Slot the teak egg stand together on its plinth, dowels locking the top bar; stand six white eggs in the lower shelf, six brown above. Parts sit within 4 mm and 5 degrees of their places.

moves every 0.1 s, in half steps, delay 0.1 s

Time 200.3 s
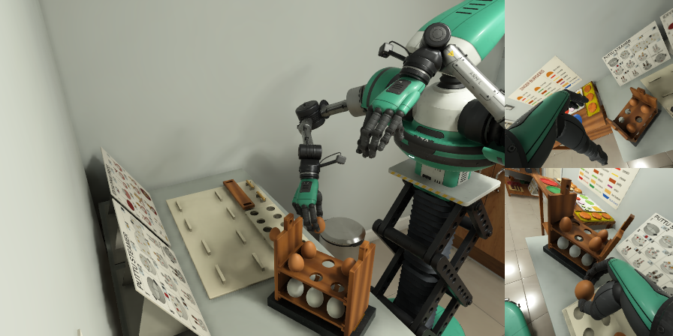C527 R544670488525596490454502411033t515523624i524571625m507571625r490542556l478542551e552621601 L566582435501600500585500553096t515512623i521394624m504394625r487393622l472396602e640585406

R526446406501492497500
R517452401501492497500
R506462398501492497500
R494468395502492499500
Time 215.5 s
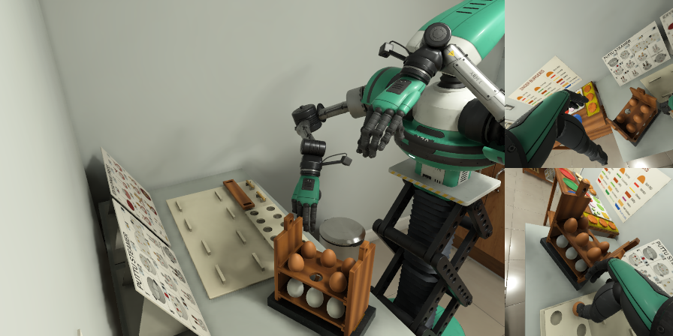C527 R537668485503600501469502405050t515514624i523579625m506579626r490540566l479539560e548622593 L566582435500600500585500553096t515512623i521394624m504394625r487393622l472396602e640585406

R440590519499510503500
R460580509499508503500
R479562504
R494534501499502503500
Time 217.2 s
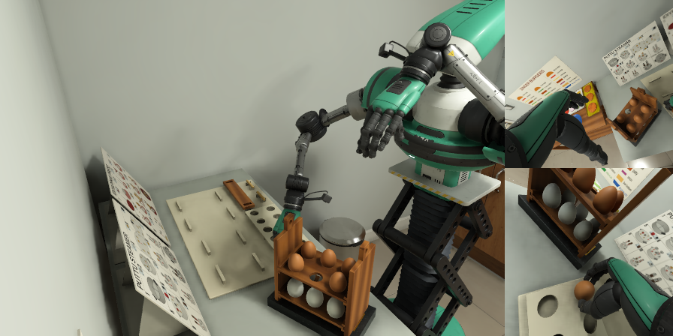C527 R524699490500600500462500408034t515523625i524572626m506571625r490540566l479539559e552630592 L566582435501600500585500553096t515512623i521394624m504394625r487393622l472396602e640585406

Rt502516496i499490498m500490497r500500497l501500497
Rr500500497
Rr500500497l501501498
Rr500500497l500500498
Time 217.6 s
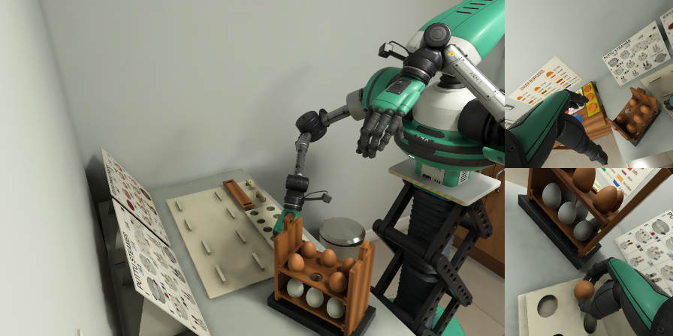C527 R524699490500600500462500408032t515524624i524571625m507570625r490540561l479540556e552630592 L566582435501600500585500553096t515512623i521394624m504394625r487393622l472396602e640585406

Rr500500497l500500498
hold
R503496501r500501497l500501498
R503474501
R506448499
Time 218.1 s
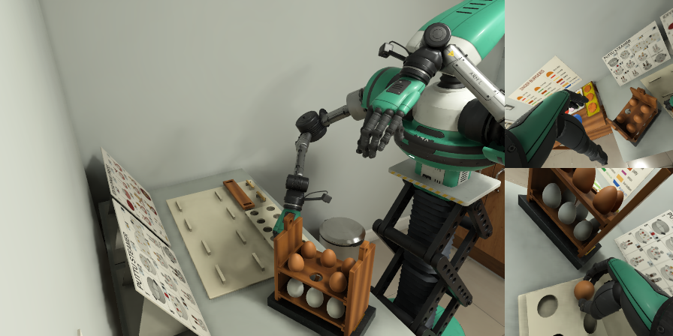C527 R524698490500600500462500408032t515524624i524571625m507570625r490541558l479540553e552629593 L566582435501600500585500553096t515512623i521394624m504394625r487393622l472396602e640585406

R520422494500496500500t501515496r499501499l500501498
R535408489502494499500
R546406481504492498500
R554410474503492496500m499493498r500501499
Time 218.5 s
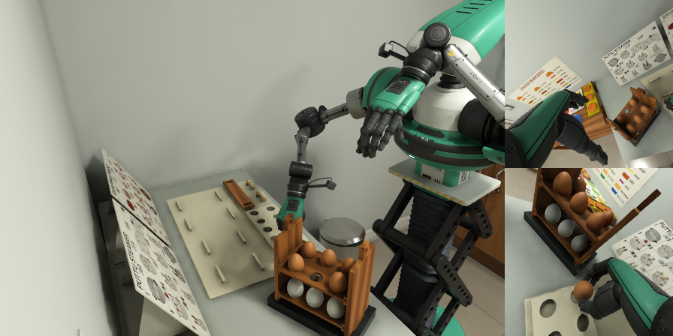C527 R528685489500600501463501407031t515524624i524570625m507569625r490542557l478541551e551625595 L566582435501600500585500553096t515512623i521394624m504394625r487393622l472396602e640585406

R556416465503490496500
R551418456503490496500
R541422441503490496500e473490438
R527430430503490496500t501510498i499494499m500496499r500501500
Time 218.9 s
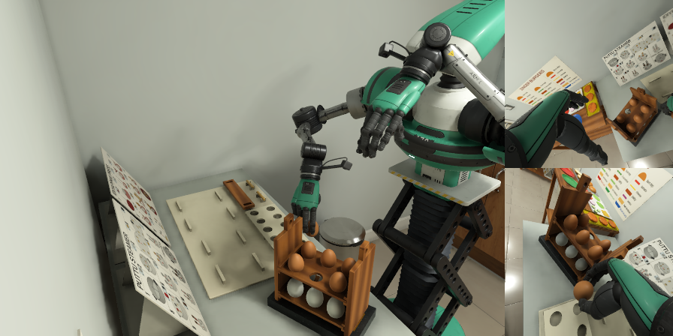C527 R539667482502600502470503405031t515524624i524570625m506569625r490543556l478541551e547623589 L566582435501600500585500553096t515512623i521394624m504394625r487393622l472396602e640585406

R506444416503490496500
R490456406503490496500
R478468401503490496500i499493498m500495498
R473480399501492497500t501512497i499492498m500494498
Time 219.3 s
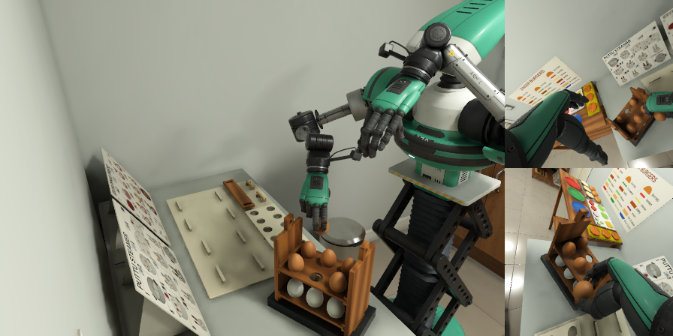C527 R542655465504600505477506403031t515524624i524571626m506569625r490543556l478541551e543621570 L566582435501600499585500553096t515512623i521394624m504394625r487393622l472396602e640585406

R470498398499492498500t501514497m500493498
R471514400499492498500t501515496i499492498
R477534411499492498500t501517496i499490498m500492498
R483550428500494500500
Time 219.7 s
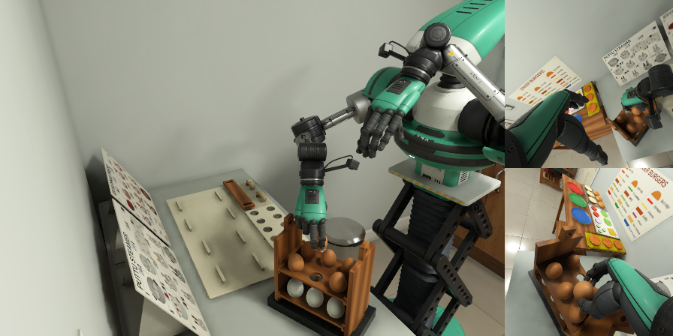C527 R536653444507600507483508402031t515524624i524570625m506568625r490543556l478541551e544619547 L566582435501600499585500553096t515512623i521394624m504394625r487393622l472396602e640585406

R489556456500496500500
R495552482
R496534497
R498512501
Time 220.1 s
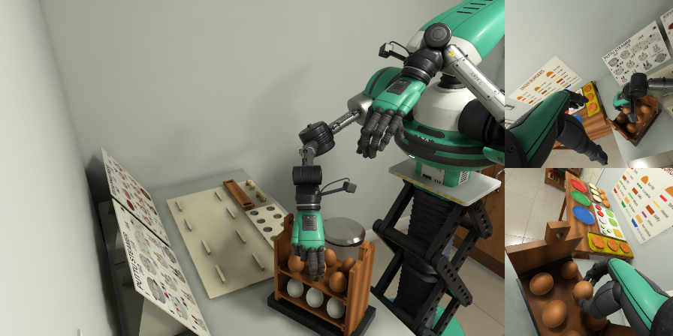C527 R534664434508599508487509401030t515524624i524570625m506568625r490543556l478541551e549620536 L566582435501600500585500553096t515512623i521394624m504394625r487393622l472396602e640585406

hold
hold
hold
hold
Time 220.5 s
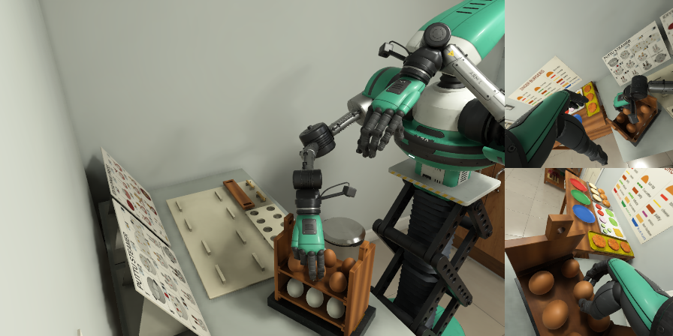C527 R534666434507599508487509401030t515524624i524570625m506568625r490543556l478541551e549621536 L566582435501600500585500553096t515512623i521394624m504394625r487393622l472396602e640585406

R496504502
R495508503
R496508502
R500506500500498500500
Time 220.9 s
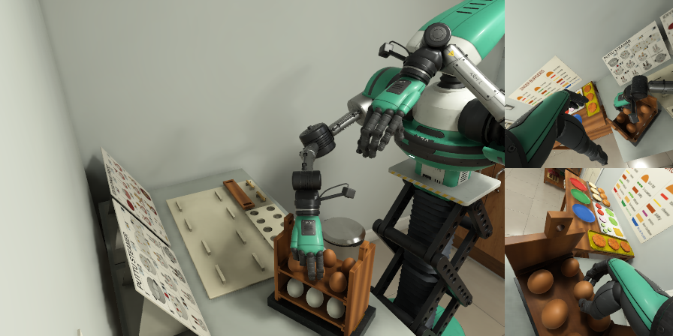C527 R533666434507599508487508401030t515524624i524570625m506568625r490543556l478541551e549621536 L566582435501600500585500553096t515512623i521394624m504394625r487393622l472396602e640585406

R500506500500492500500
R500508500500488500500
R501508502500504500500
R499510503500522500500
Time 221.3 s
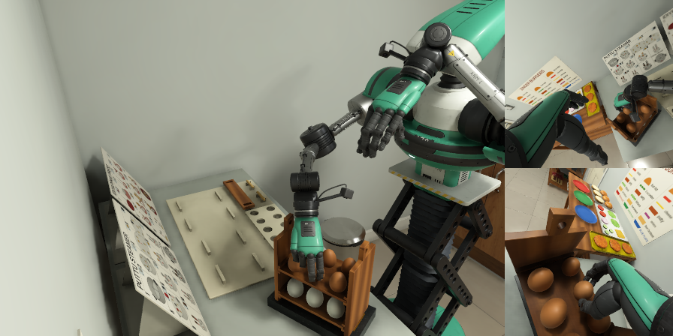C527 R533667434507600507491508401030t515524624i524570625m506568625r490543556l478541551e549622536 L566582435500600500585500553096t515512623i521394624m504394625r487393622l472396602e640585406

R499510503500514500500e495498507
R500510500502496499500e499496498
R498510501502490499500
Rt502513497i499493498m500494498
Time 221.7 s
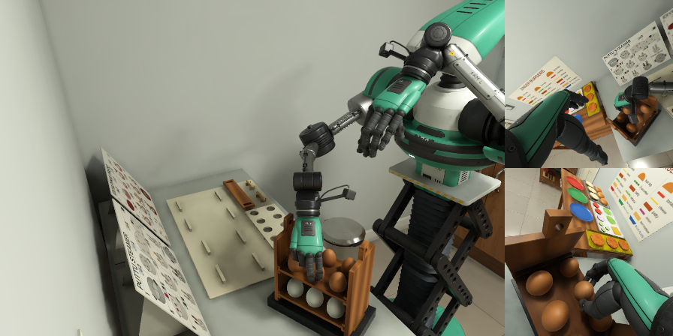C527 R533667434507600507486508401030t514524624i524570625m506568625r490543556l478541551e549621536 L566582435500600500585500553096t515512623i521394624m504394625r487393622l472396602e640585406

Rt500505499i500498499m500498499
Rt499500500i500501500m500501500
Rt499499500i500501500m500502500
Rt499499500i500502500m500502500
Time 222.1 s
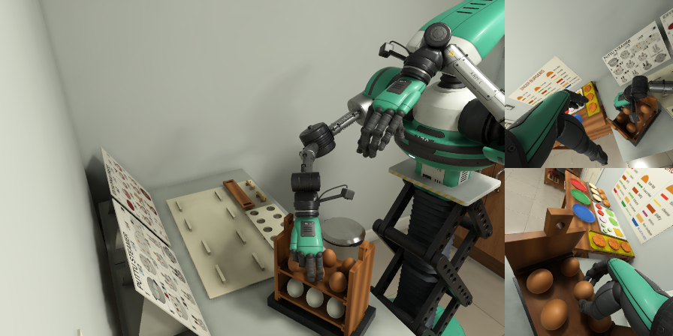C527 R533667434507600507487508401032t514522624i524571625m506569625r490543556l478541551e549621536 L566582435500600500585500553096t515512623i521394624m504394625r487393622l472396602e640585406

Rt500498500i500502500m500502500
Rt500495500i500505500m500507500r500499501l500499501
Rt501494500i499506500m500507500r500500503l501497503
Rt501496500i499504500r500499504l501498505
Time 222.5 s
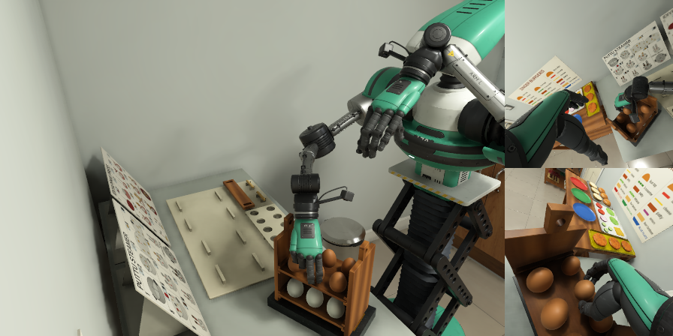C527 R533669434507599507487508401039t513519624i524574625m506573625r490543556l478541551e549622537 L566582435501600500585500553096t515512623i521394624m504394625r487393622l472396602e640585406

Rt501499500i500501500r500499503
Rr500497504
Rr500498504l500500504
Rr500498503
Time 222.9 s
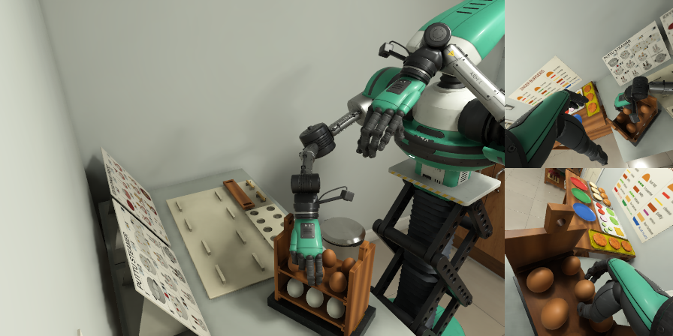C527 R533668434507599507487508401047t514516624i524578625m506578625r490541561l479539556e549622537 L566582435501600500585500553096t515512623i521394624m504394625r487393622l472396602e640585406

Rr500500502
Rr500500502
R502494499
R503472501501502502500
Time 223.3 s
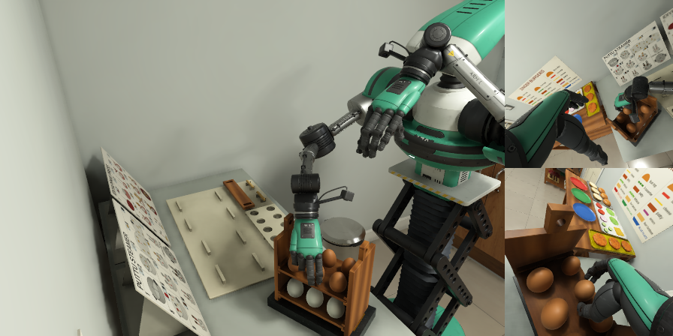C527 R533668434507599507487508401047t514516624i524578625m506578625r490540565l479539559e549622537 L566582435501600500585500553096t515512623i521394624m504394625r487393622l472396602e640585406

R504446507
R507436526501506502500
R513440547501510502500t501497500i500503500m500503500
R520460578502514504500t501491500i500509500m500508500
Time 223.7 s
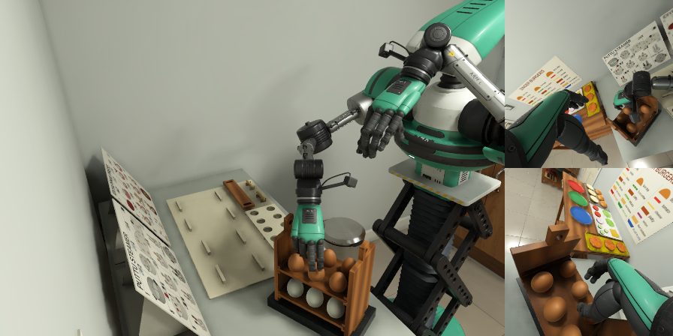C527 R534658437506600507484508402047t515516624i524578625m506578625r490540566l479539559e547619539 L566582435501600500585500553096t515512623i521394624m504394625r487393622l472396602e640585406

R523478598502516504500t500490500i500510500m500510500
R527494610502516504500e483506608
R526502612502514504500
R524508613503514505500
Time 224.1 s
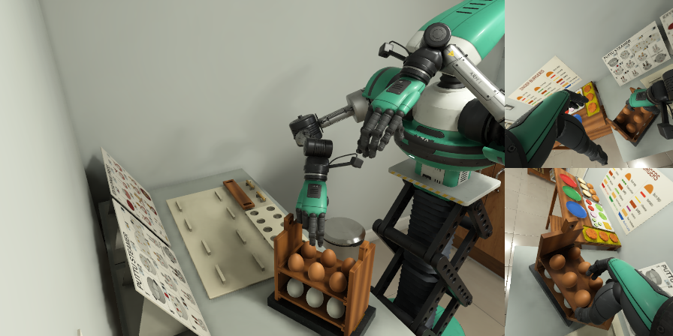C527 R539654457503600507473507404067t515506624i524588625m506588625r490540566l479539559e542620558 L566582435501600500585500553096t515512623i521394624m504394625r487393622l472396602e640585406

R517512613503516505500
R506512612504518503500
R492514612504518503500
R477518608503518505500
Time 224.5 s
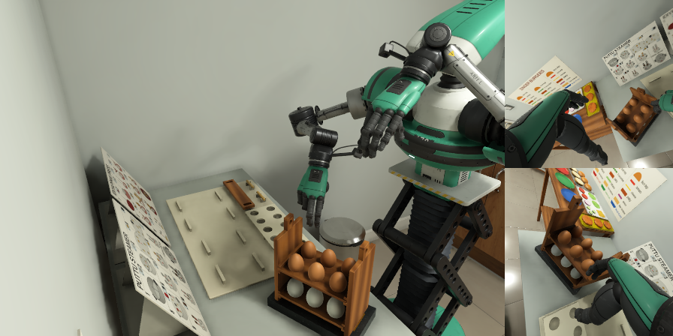C527 R540656483500600507460507409068t515506624i524588625m506588625r490540566l479539559e545619586 L566582435501600500585500553096t515512623i521394624m504394625r487393622l472396602e640585406

R464520606503518505500
R455520602502518504500
R452522599502518504500
R449522598503518505500
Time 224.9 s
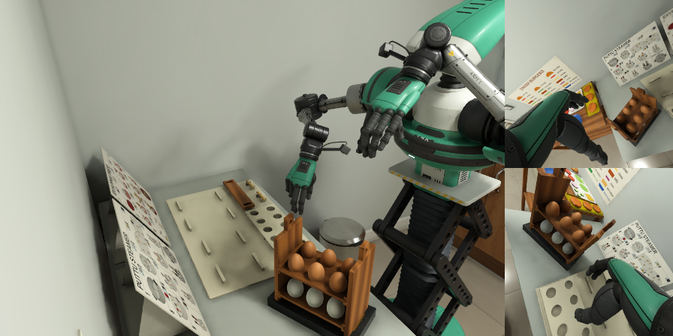C527 R533659502498600508449506414068t515506624i524588625m506588625r490540566l479539559e550614602 L566582435501600500585500553096t515512623i521394624m504394625r487393622l472396602e640585406

R446520597503520505500
R446520595503520505500
R446520595503520505500
R446522595501518506500
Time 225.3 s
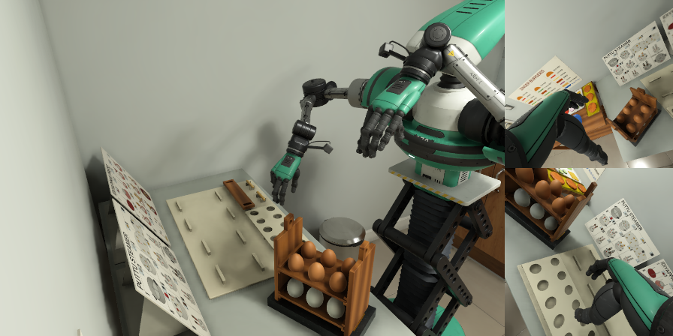C527 R521664523495599510437505422068t515506624i524588625m506588625r490540566l479539559e559604617 L566582435501600500585500553096t515512623i521394624m504394625r487393622l472396602e640585406

R445522594501518506500
R443522595501518506500
R445520594503518505500
R446520595503518505500
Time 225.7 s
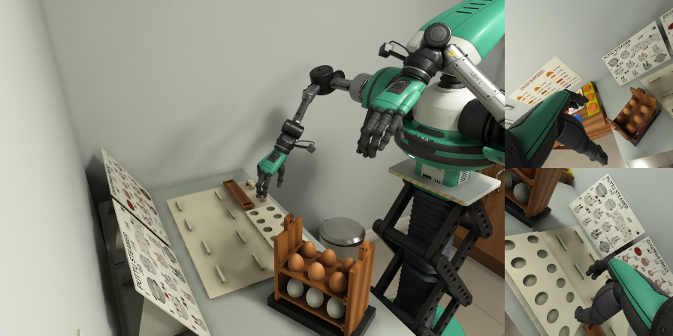C527 R509669543492599511427502431068t515506624i524588625m506588625r490540566l479539559e567593625 L566582435501600500585500553096t515512623i521394624m504394625r487393622l472396602e640585406

R446520595501518506500
R444522596501518506500e519488511
R443522595501518506500
R445522594501518506500
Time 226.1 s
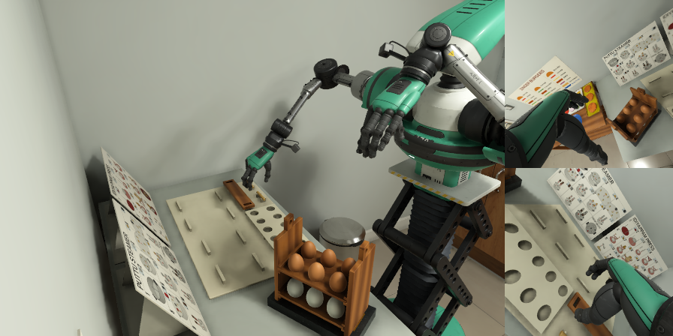C527 R497673563490599514419500441068t515506624i524588625m506588625r490540566l479539559e572588628 L566582435500600500585500553096t515512623i521394624m504394625r487393622l472396602e640585406

R446524595502516504500
R445528594500516504500
R446532591501516506500
R452542581501514506500
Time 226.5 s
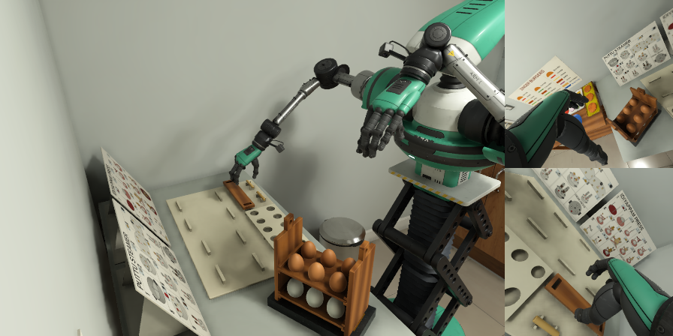C527 R485679583488598515413497451068t515506624i524588625m506588625r490540566l479539559e573588628 L566582435500600500585500553096t515512623i521394624m504394625r487393622l472396602e640585406

R459552568502514504500
R473556543502510504500
R488554520502506504500
R497532504
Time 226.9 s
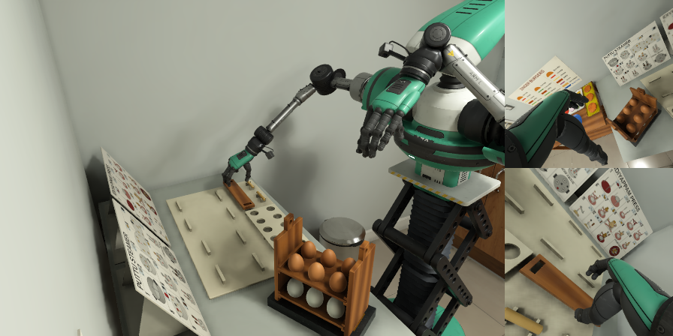C527 R478690595487598517409495459068t515506624i524588625m506588625r490540566l479539559e569593626 L566582435501600500585500553096t515512623i521394624m504394625r487393622l472396602e640585406

R500510500
hold
hold
R500522500
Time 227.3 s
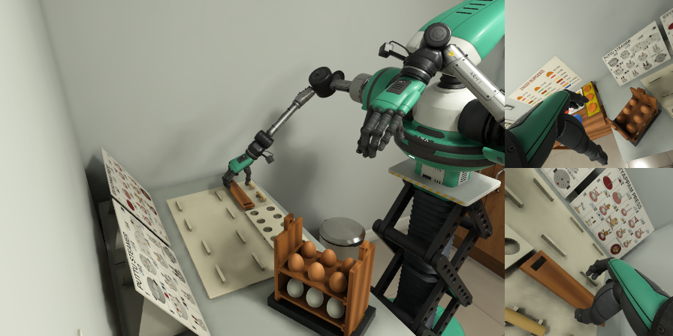C527 R478692595487598518409495459068t515506624i524588625m506588625r490540566l479539559e568595625 L566582435500600500585500553096t515512623i521394624m504394625r487393622l472396602e640585406

R500542500t500504500i500496500m500497500
R502548499t500507500i500494500m500495500
R500540500i500494500m500495500
R500524500t500505500i500495500m500495500
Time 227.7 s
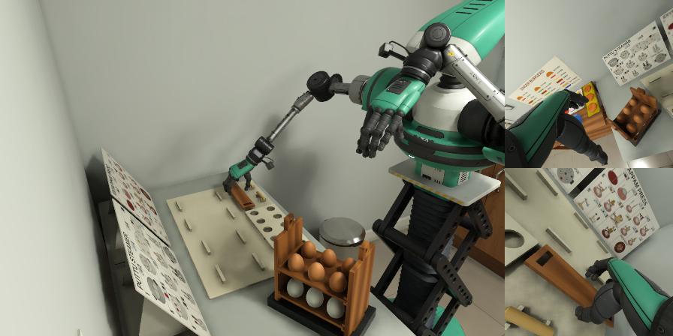C527 R478700595487598517409495459059t515511624i524583625m506585625r490540566l479539559e566599624 L566582435501600500585500553096t515512623i521394624m504394625r487393622l472396602e640585406

Rt500504500i500495500m500495500
Rt500504500i500495500m500495500
Rt500504500i500495500m500495500
Rt500504500i499500500m500495500
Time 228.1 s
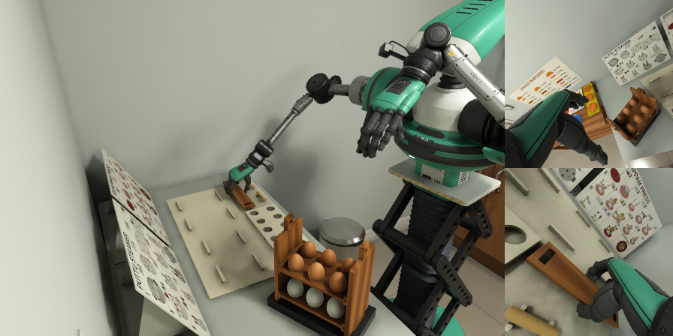C527 R478702595487598518409495459048t515515624i524577625m506578625r490540566l479539559e565601623 L566582435501600500585500553096t515512623i521394624m504394625r487393622l472396602e640585406

Rt500499500i499500500m501500500
Rt501511499i499494500m500496499r500501499
Rt502524495i499488498m500490497r500500497l501500498
Rt503532492i499484497m499485496
Rr500500497l501500497
Rt503532492i499483497m500484496r500500497
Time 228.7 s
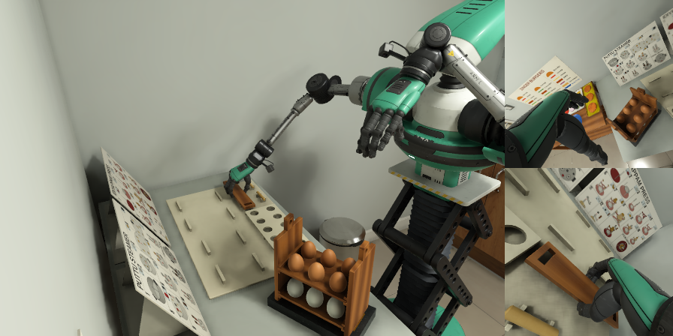C527 R478702596487598518409495459045t515517624i523576625m506577625r490540563l479539558e565601623 L566582435501600500585500553096t515512623i521394624m504394625r487393622l472396602e640585406

Rr500500497l501500498
Rr500500497l500500498
hold
R502496499t502532491r500501497l500500498
